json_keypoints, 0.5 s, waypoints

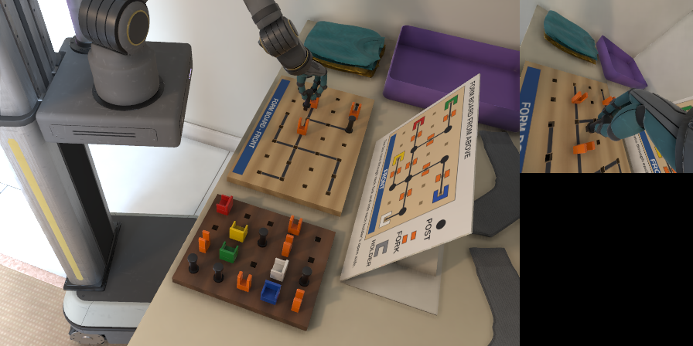R 461 92 880, 0 0 -100, 90 43 0, 6, tips 12 30 104, 18 50 105, 3 48 105. Base. Camera 304 -762 1573, 4 65 -76, 100 0 6
{"arm": {"points": [461.1, 92.2, 999.6, 449.1, 86.4, 879.7, 472.3, 97.5, 879.6], "thumb": [12.5, 30.4, 104.4], "index": [17.7, 49.6, 105.3], "middle": [3.2, 47.9, 105.3]}, "base": [0.0, 0.0, 0.000]}

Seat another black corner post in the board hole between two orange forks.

{"arm": {"points": [474.1, 113.3, 957.1, 465.1, 109.1, 837.1, 483.2, 117.8, 837.1], "thumb": [13.4, 38.4, 102.1], "index": [17.1, 44.3, 104.0], "middle": [3.4, 45.1, 104.2]}, "base": [-0.1, 0.0, 0.000]}
